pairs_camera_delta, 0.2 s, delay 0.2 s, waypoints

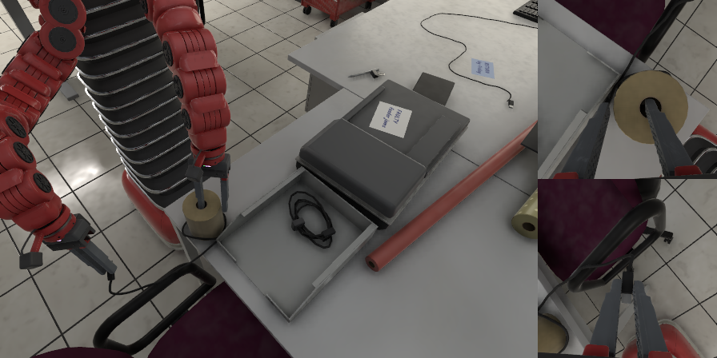R -351 193 679, 30 72 63, -95 17 26, 14. L -131 61 737, -5 78 62, -99 -10 5, 44. Camera 730, 2 -60 -80

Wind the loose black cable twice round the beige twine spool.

R: position x=+0 y=-1 z=+0 grip=-14 | L: position x=+0 y=+0 z=+2 grip=-40
